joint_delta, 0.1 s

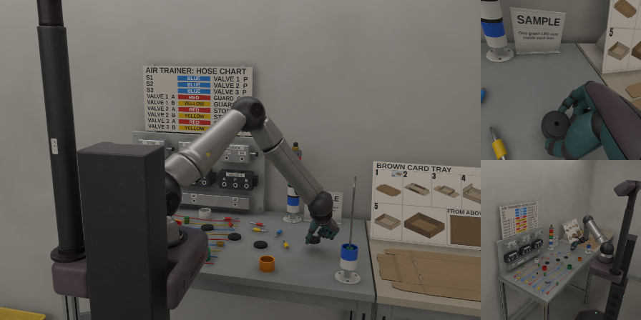R joints 33 61 -24 86 103 41 -82, 543 -365 46, 26 34 -90, 80 -60 0, 30, tips 15 14 124, 15 73 125, 7 44 70, -9 40 62, -21 39 56. Torso joints 762. Base. Camera -801 -381 641, 95 20 -24, 21 -98 1

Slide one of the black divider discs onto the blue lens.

R483411464540415526571485t501505500i501494499m500500498r500500499l500500499 B500500500
